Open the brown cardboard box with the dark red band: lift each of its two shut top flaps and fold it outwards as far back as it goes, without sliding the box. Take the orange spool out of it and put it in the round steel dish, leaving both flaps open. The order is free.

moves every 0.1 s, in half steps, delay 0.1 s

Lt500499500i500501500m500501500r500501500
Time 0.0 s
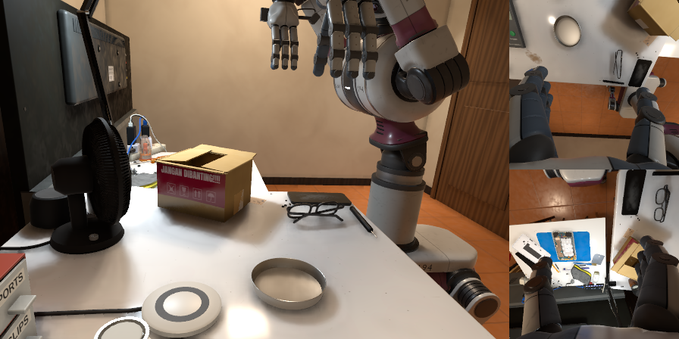C516 R514492487500600500514500401126t500425645i523574647m500574647r477574647e533427564 L529494387500600500486500599126t500576645i523426647m500426647r477426647e555423462

L493506508501510498500t500491500i500509500m500509500r500509500e490508504
L482514518505526493500t500488500i500512500m500512500r500512500e483512504
L467522532508542490500t500489500i500511500m500511500r500511500
L457530541509552489500t500491500i500511500m500511500r500511500
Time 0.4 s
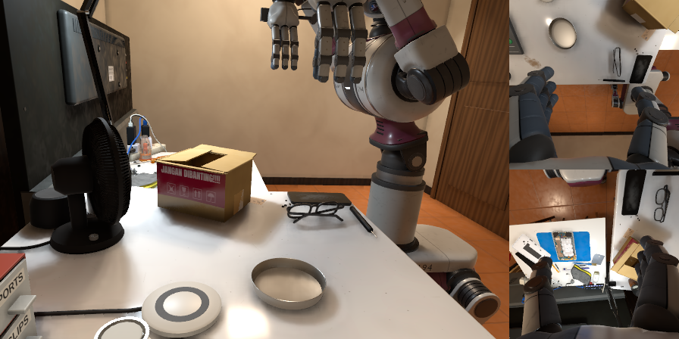C516 R514492487500600500513500401126t500425645i523574647m500574647r477574647e533427564 L526497391504600503503497600109t500565645i523438647m500438647r477438647e553425462

L455534547510558487500t500493500i500511500m500511500r500511500
L454534548510560485500t500494500i500511500m500511500r500511500
L453534548512560487500t500494500i500511500m500511500r500511500
L453534548512560487500t500493499i500511500m500511500r500511500
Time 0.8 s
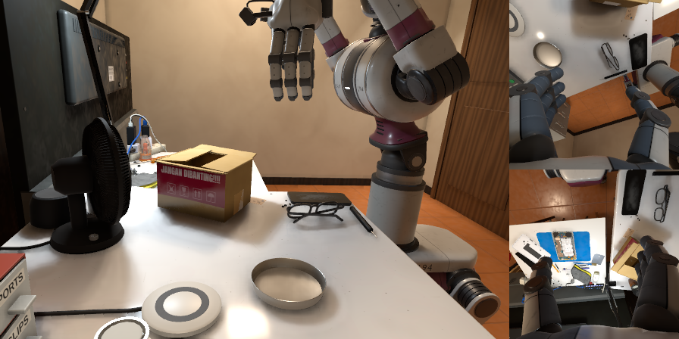C516 R514492487500600500513500401126t500425645i523574647m500574647r477574647e533427564 L516504401516598506544488589089t500558646i523451647m500451647r477451647e549427462

L452534549512560487500t500492499i500511500m500511500r500511500e472522504
L452534549512560487500t500491500i500511500m500511500r500511500
L452536549510558487500t500490500i500505500m500505500r500505500e474522496
L453536548510558487500t500490500i500505500m500505500r500505500
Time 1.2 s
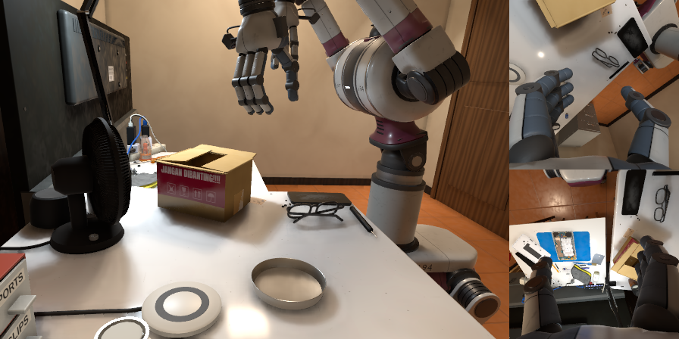C516 R514492487500600500513500401126t500425645i523574647m500574647r477574647e533426564 L507510410527596504573477564070t500550645i523462647m500462647r477462647e545431463

L454534550512560487500t500490500
L454534550512560487500t500491500i500503500m500503500r500503500
L454534550510560487500t500497499i500503499m500503499r500503499e473524487
L454536548510560487500t500490498i500507499m500507499r500507499e475522481
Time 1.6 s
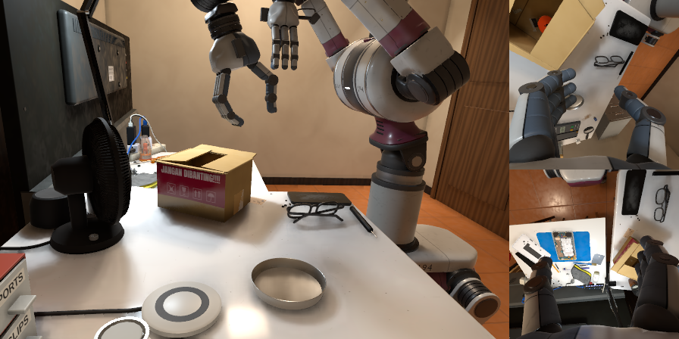C516 R514491487500600500513500401126t500425645i523574647m500574647r477574647e533427564 L496519421538592496591463520056t500539645i523466647m500466647r477466647e538437461

L454536550512558487500t500498500i500501500m500501500r500501500e473526481
L454534550512558487500t500491499i500503500m500503500r500503500e471534492
L458530544509552489500t500500501i500497500m500497500r500497500e473534498
L469524533508542490500e481524488
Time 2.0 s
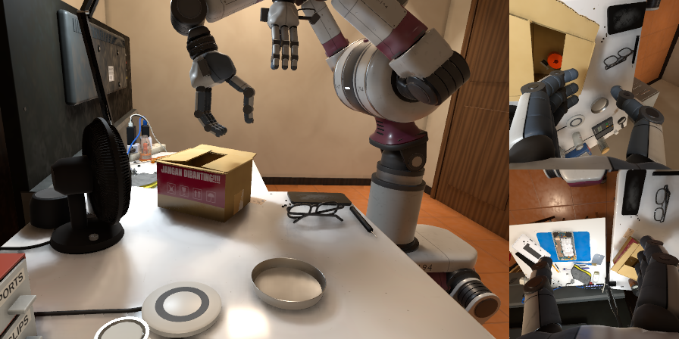C516 R514492487500600500513500401126t500425645i523574647m500574647r477574647e533427564 L486526431543589486587455479047t500533645i523469646m500469646r477469646e532444459

L484514519507528494500e487514488
L493508508t500502500e495506496
Le500500500
hold
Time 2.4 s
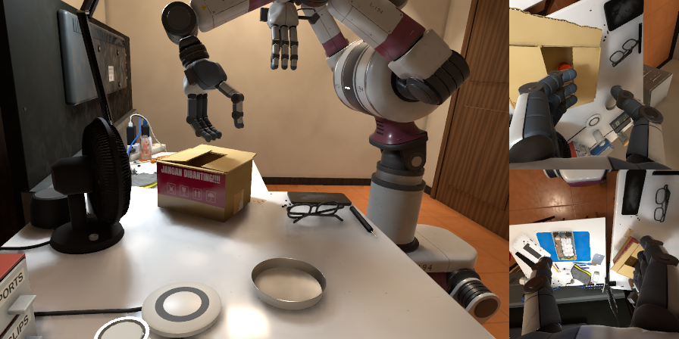C516 R514491487500600500513500401126t500425645i523574647m500574647r477574647e533426564 L484527433544588483582453467052t500535645i523466646m500466646r477466646e531446458

hold
hold
L498504499
L494528498499502502500
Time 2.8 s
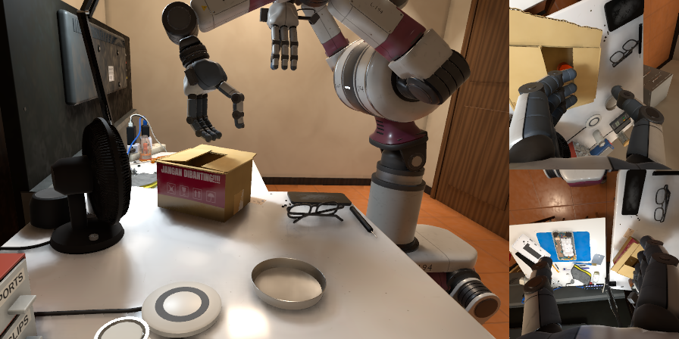C516 R514492487500600500513500401126t500425645i523574647m500574647r477574647e533426564 L484528433544588483582453467052t500536645i523466646m500466646r477466646e531446458

L489554495497504501500
L495564496
L507556494
L519544490
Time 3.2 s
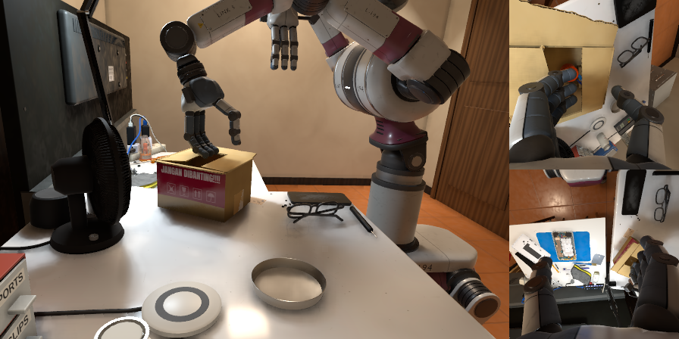C516 R514492487500600500513500401126t500425645i523574647m500574647r477574647e533427564 L483539432543588481582453467052t500536645i523466646m500466646r477466646e527451457

L526534489
L523524490
L519510490
L511486494
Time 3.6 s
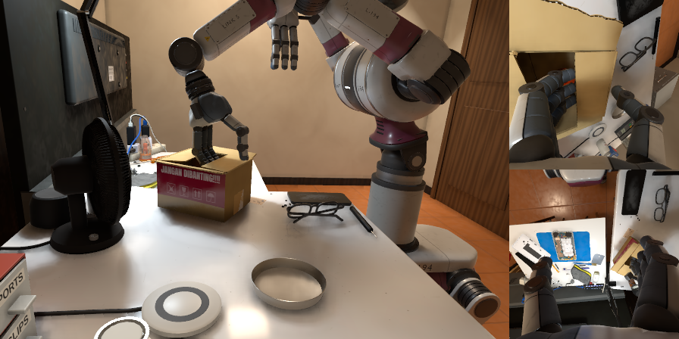C516 R514492487500600500513500401126t500425645i523574647m500574647r477574647e533427564 L488545430543588481582453466052t500536645i523466646m500466646r477466646e528450457

L505466498
L502456501
L504454500
L510458496
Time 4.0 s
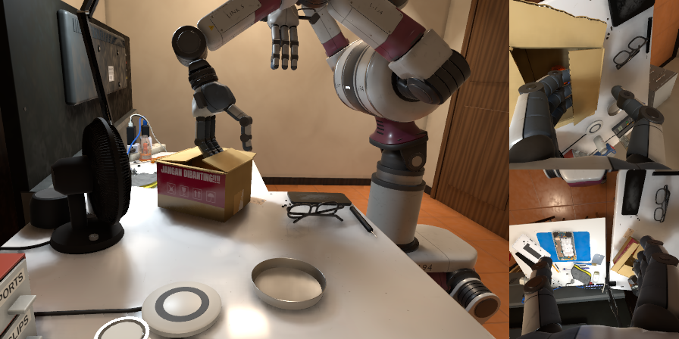C516 R514492487500600500513500401126t500425645i523574647m500574647r477574647e533426564 L489538430543588481582453466052t500536645i523466646m500466646r477466646e530447457

L514462493
L516470492
L518476492
L523482490
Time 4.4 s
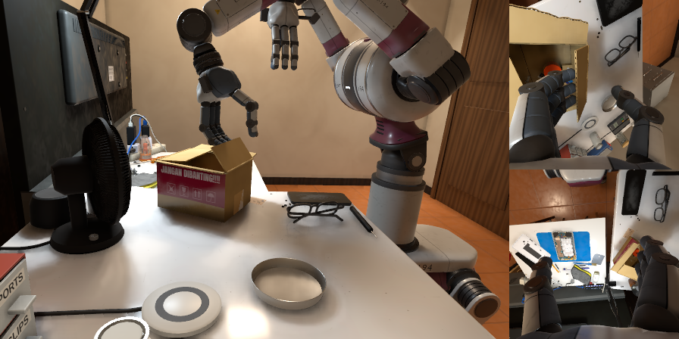C516 R514492487500600500513500401126t500425645i523574647m500574647r477574647e533426564 L492531429543588481582453466052t500536645i523466646m500466646r477466646e534441457

L526486489
L529492488
L529498486
L532506485502500501500
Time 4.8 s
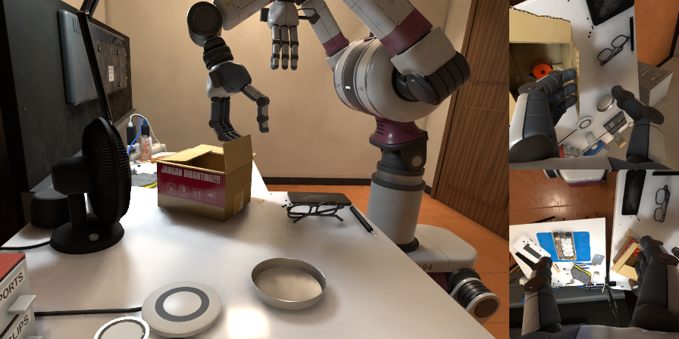C516 R514492487500600500513500401126t500425645i523574647m500574647r477574647e533426564 L497528426543588481582453466052t500536645i523466646m500466646r477466646e538437457

L532512485503500503500
L531518487505500509500
L531522487505500515500
L529528488508500518500
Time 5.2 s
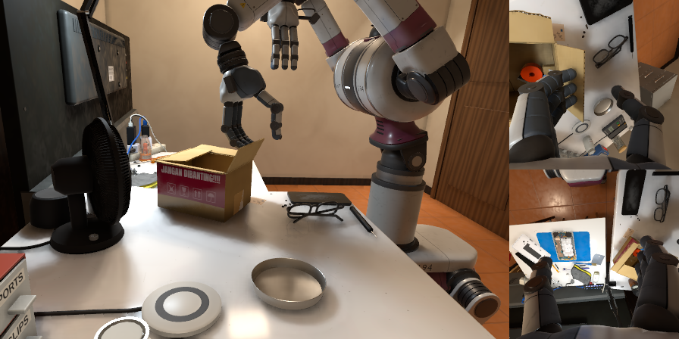C516 R514492487500600500513500401126t500425645i523574647m500574647r477574647e533426564 L505532423537591484585460465052t500536645i523466646m500466646r477466646e543431455

L526532489509500521500
L523538490511500522500
L521538491509500521500
L518538492507500516500i500500501
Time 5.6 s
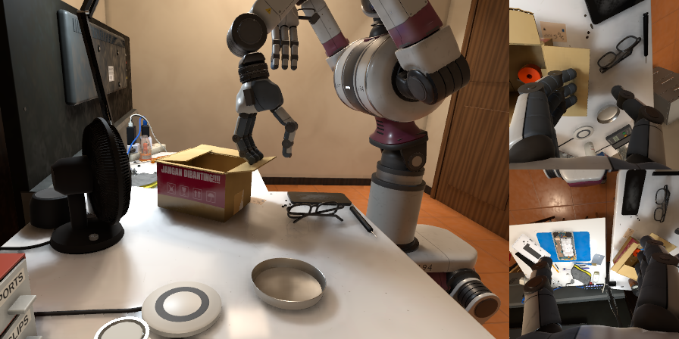C516 R514492487500600500513500401126t500425645i523574647m500574647r477574647e533427564 L510539421523597490590475463052t500536645i523466646m500466646r477466646e548427449

L514534493504500510500
L509530495502500505500
L503522497501500503500
L502512501
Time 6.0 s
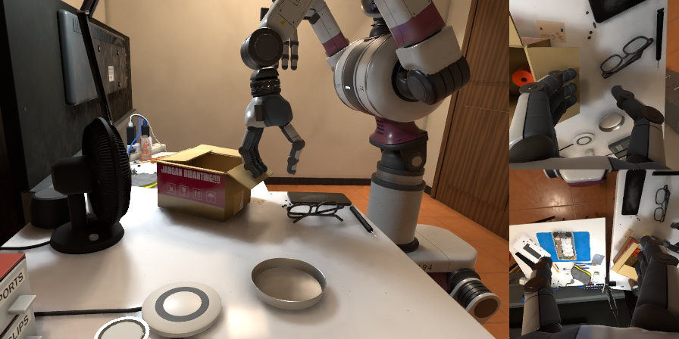C516 R514492487500600500513500401126t500425645i523574647m500574647r477574647e533426564 L512545420518598492591481463052t500536645i523466647m500466646r477466646e548427446

L500500500
L497478501503500508500i500500499e522484500
L490456503508500516500e535474530
L477446510512500524500e525484581
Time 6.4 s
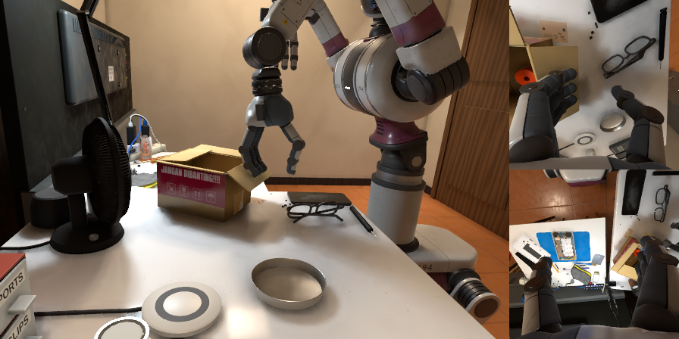C516 R514492487500600500513500401126t500425645i523574647m500574647r477574647e533427564 L511542421512599495592487462052t500536645i523467646m500466646r477466646e551425447

L457446515510500528500e507502609
L437454522513500531500e499510582
L423466525514500534500e498508536
L415478528516500535500e500500496
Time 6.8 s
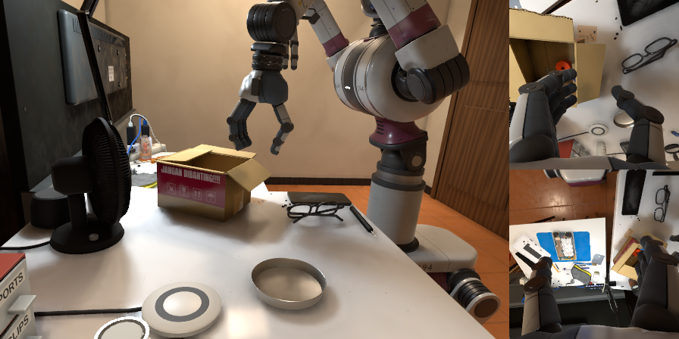C516 R514492487500600500513500401126t500425645i523574647m500574647r477574647e533426564 L501533424493600503592508462052t500536645i523466646m500466646r477466646e552425462

L414490532515500536500e500494463
L413504534517500537500e497492438
L415514533517500537500e488500428
L425522530515500532500e486506423
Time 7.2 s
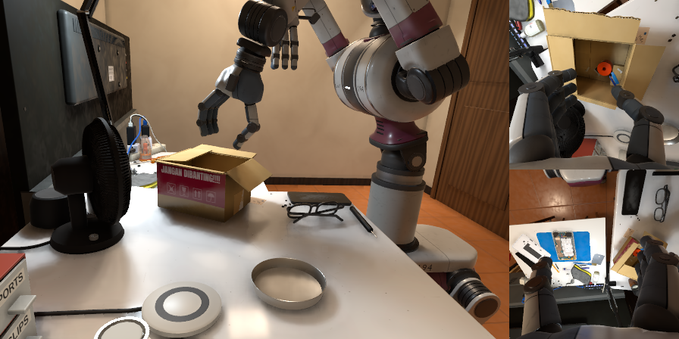C516 R514491487500600500513500401126t500425645i523574647m500574647r477574647e533426564 L480532431464592514585538465052t500536645i523466646m500466646r477466646e551425454

L440526525513500527500e487510415
L463520517510500519500
L484508507
hold
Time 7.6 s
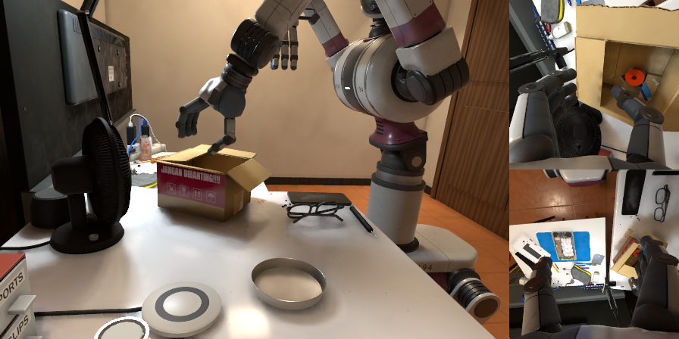C516 R514492487500600500513500401126t500425645i523574647m500574647r477574647e533427564 L471535434453586519579551467052t500536645i523466646m500466646r477466646e549427442

hold
L499502502
hold
hold
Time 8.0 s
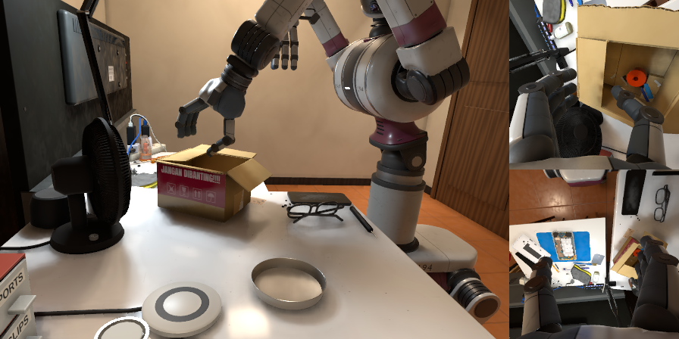C516 R514492487500600500513500401126t500425645i523574647m500574647r477574647e533427564 L470536435452586520579552467052t500536645i523466646m500466646r477466646e549427441

Le506498479
Le512498449
L501500498e516500433
Le515504437
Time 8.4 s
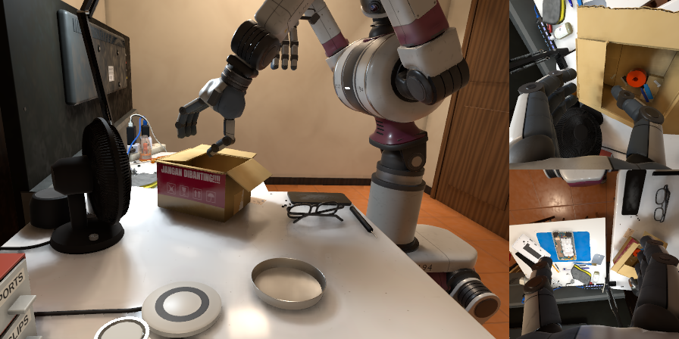C516 R514492487500600500513500401126t500425645i523574647m500574647r477574647e533427564 L470536435452586520579552467052t500536645i523466646m500466646r477466646e551427433

Le513506447
Le510508454
Le510506461
Le508508464
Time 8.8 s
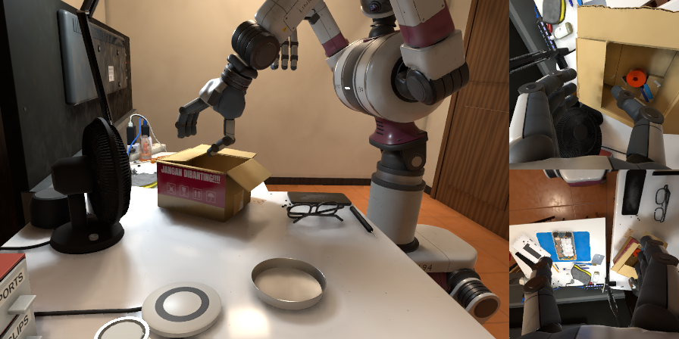C516 R514492487500600500513500401126t500425645i523574647m500574647r477574647e533427564 L470536435452586520579552467052t500536645i523466646m500466646r477466646e554428423

Le507508468
Le506510470
Le506510470
Le506510470
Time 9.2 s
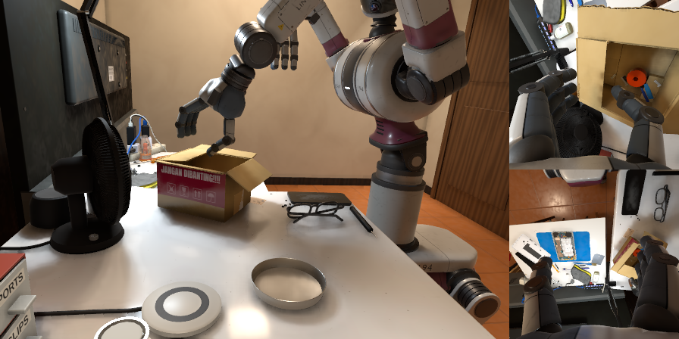C516 R514492487500600500513500401126t500425645i523574647m500574647r477574647e533427564 L471536435452586520579552467052t500536645i523466646m500466646r477466646e555430417

Le506512470
Le506514470
Le507514468
Le507516466
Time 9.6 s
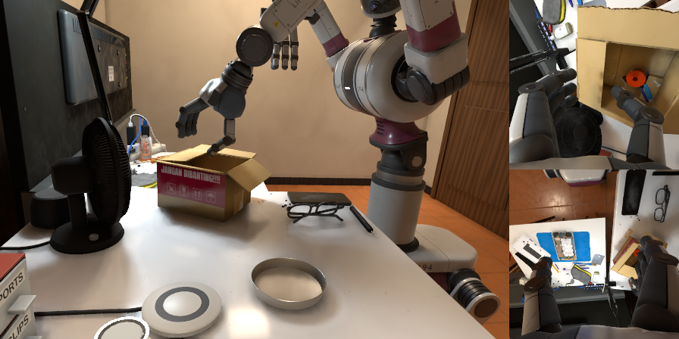C516 R514492487500600500513500401126t500425645i523574647m500574647r477574647e533427564 L471536435452586520579551467052t500536645i523466646m500466646r477466646e556432412

Le507520462
Le507526457
Le508530454
L497506501e503536456
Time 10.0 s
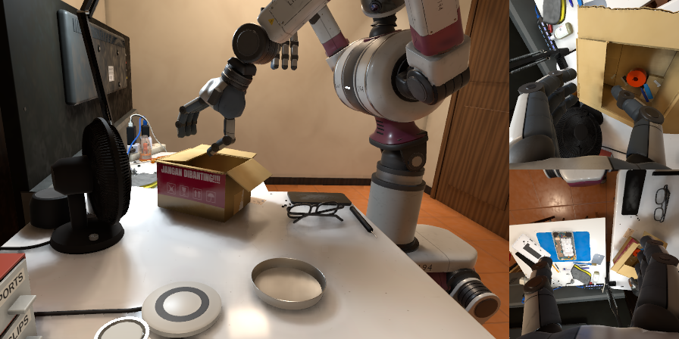C516 R514492487500600500513500401126t500425645i523574647m500574647r477574647e533426564 L471536435452586520579551467052t500536645i523466646m500466646r477466646e558436404

L490524504e484530481
L479540509e465524505
L471540512
L468532515
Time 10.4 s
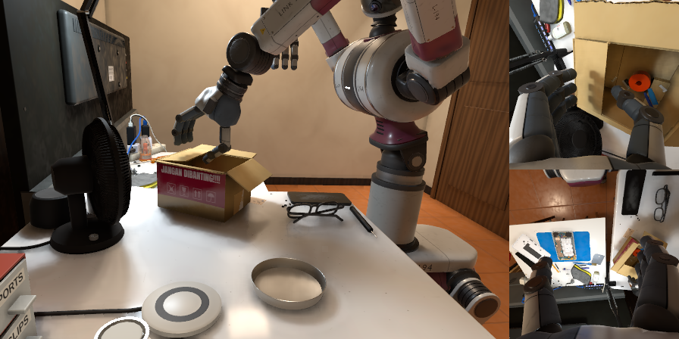C516 R514492487500600500513500401126t500425645i523574647m500574647r477574647e533427564 L467542436453586520579551467052t500536645i523466646m500466646r477466646e553444401

L468520515
L473504513
L487478505
L497460501
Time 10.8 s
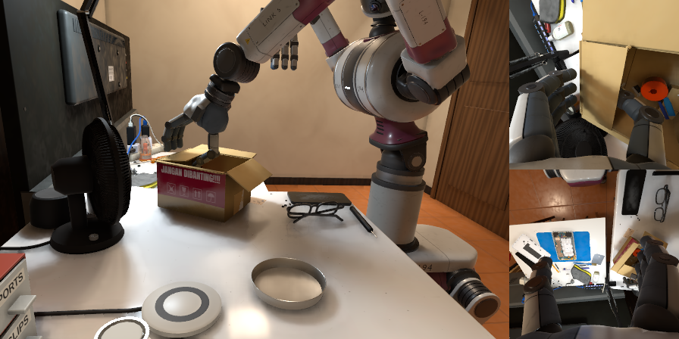C516 R514492487500600500513500401126t500425645i523574647m500574647r477574647e533427564 L461543439453586520579551467052t500536645i523466646m500466646r477466646e549446403

L498452499
L494452504
L489458506
L484464507
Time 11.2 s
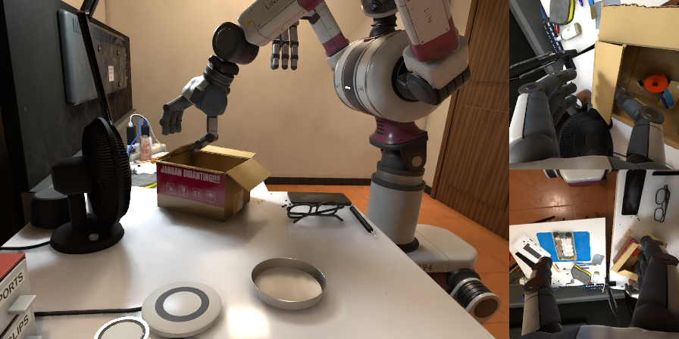C516 R514492487500600500513500401126t500425645i523574647m500574647r477574647e533427564 L460533439452586520579551467052t500536645i523466646m500466646r477466646e552444401

L480470507
L477476510
L474482511
L471486512
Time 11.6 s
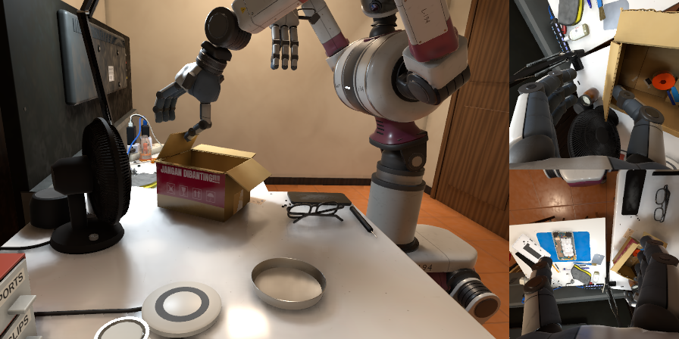C516 R514492487500600500513500401126t500425645i523574647m500574647r477574647e533427564 L456528441452586520579551467052t500536645i523466646m500466646r477466646e550444403

L468494515
L465500516
L465506516
L466512514
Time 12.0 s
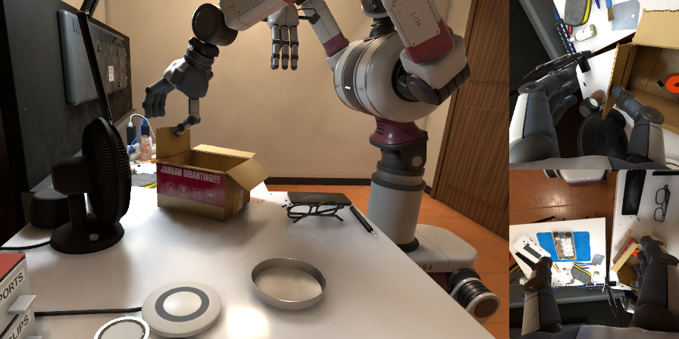C516 R514492487500600500513500401126t500425645i523574647m500574647r477574647e533427564 L448527444453586520579551467052t500536645i523466646m500466646r477466646e545447406

L468518515e471524512
L471526514
L474530511
L487522505
